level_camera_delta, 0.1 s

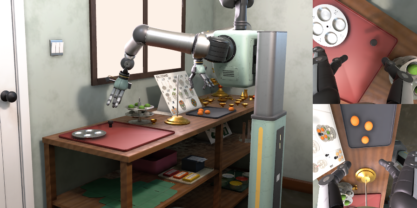R 274 333 2557, 0 100 -1, 83 -1 -56, 69, tips 0 -44 145, 23 101 131, 0 43 147, -23 101 131. L -222 377 2173, -27 96 6, 17 -1 99, 85, tips 0 52 145, 23 -98 133, 0 -50 146, -23 -102 129. Base. Camera 532, 0 17 98, 100 0 0

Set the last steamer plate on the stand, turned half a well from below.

R500500500500500500501t500500500i500503497m500500500r500502498 L463520459500492499501t500500500i500495495m500500500r500500500 B500500500
